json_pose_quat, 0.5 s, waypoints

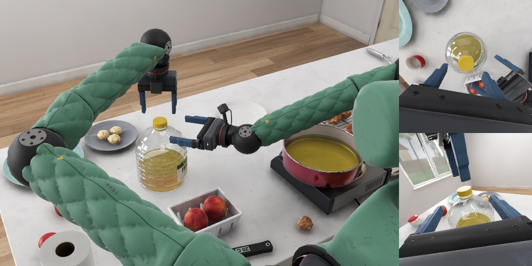R 833 -4 1137, 77 63 -9, 63 -77 0, 110. L 888 44 1196, -1 0 -100, -52 -85 0, 80. Camera -175 519 1923, 71 -41 -58, -50 -87 1
{"right": {"position": [0.833, -0.004, 1.137], "rotation": [0.226, -0.695, -0.248, -0.636], "gripper": 0.110}, "left": {"position": [0.888, 0.044, 1.196], "rotation": [0.001, -0.963, 0.271, 0.003], "gripper": 0.080}}

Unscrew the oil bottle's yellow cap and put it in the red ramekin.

{"right": {"position": [0.832, -0.004, 1.138], "rotation": [0.226, -0.695, -0.249, -0.636]}, "left": {"position": [0.891, 0.043, 1.191], "rotation": [0.002, -0.961, 0.276, 0.000]}}
